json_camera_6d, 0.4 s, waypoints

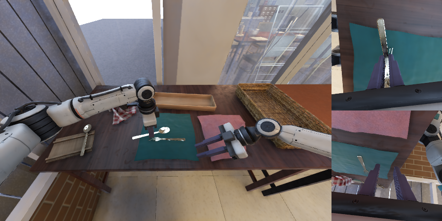R 150 180 495, -75 46 47, -1 70 -71, 34. L -73 115 553, 0 72 69, -26 -67 70, 10. Base. Head 0 45. Camera 532, 0 -71 -70
{"right": {"position": [0.150, 0.180, 0.495], "rotation": [0.660, 0.540, 0.523, -0.014, 0.705, -0.709], "gripper": 0.034}, "left": {"position": [-0.073, 0.115, 0.553], "rotation": [-0.966, 0.181, -0.187, -0.260, -0.667, 0.698], "gripper": 0.010}, "base": [0.000, 0.000, 0.000], "head": [-0.002, 0.778]}

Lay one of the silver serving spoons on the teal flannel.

{"right": {"position": [0.150, 0.180, 0.495], "rotation": [0.659, 0.540, 0.524, -0.014, 0.705, -0.709], "gripper": 0.034}, "left": {"position": [-0.004, 0.124, 0.567], "rotation": [-1.000, 0.016, -0.005, -0.015, -0.700, 0.714], "gripper": 0.000}, "base": [0.000, 0.000, 0.000], "head": [-0.001, 0.778]}
